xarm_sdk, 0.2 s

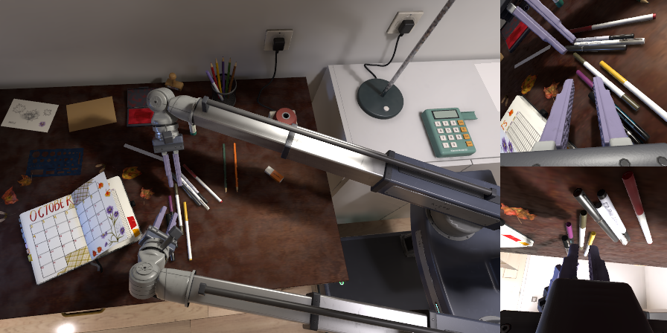R 826 -349 55, -6 75 -65, -100 -8 0, 13. L 845 -252 64, -14 -77 -62, -77 48 -43, 24. Camera 716 18 991, -11 -39 -91, -99 11 7
right.set_servo_cartesian([826.4, -349.2, 54.6, 180.0, 49.1, -85.6])
right.set_gripper_position(134)
left.set_servo_cartesian([845.4, -252.0, 63.7, -145.3, -41.2, -146.4])
left.set_gripper_position(259)

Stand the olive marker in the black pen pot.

right.set_servo_cartesian([827.2, -348.7, 50.7, 179.9, 47.7, -85.4])
left.set_servo_cartesian([845.6, -252.1, 63.4, -145.2, -41.3, -146.4])
